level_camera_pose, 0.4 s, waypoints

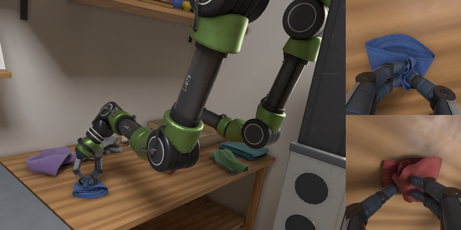R 51 492 1256, -22 95 -24, -21 -28 -93, 22, tips 0 -20 145, 12 19 147, -12 19 146. L -223 493 962, 0 100 0, -88 0 -47, 0, tips 0 7 146, 12 -5 147, -12 -5 147. Base. Camera 533, 3 23 97, 99 -13 0
R513623564478595476479472407022t500500500i500500500m500500500 L444623490500600500412500453000t500500500i500500500m500500500 B500500500

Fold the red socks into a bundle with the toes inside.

R513618564483597482477478405033t500494500i500506500m500506500 Lt500472483i500521489m500523487
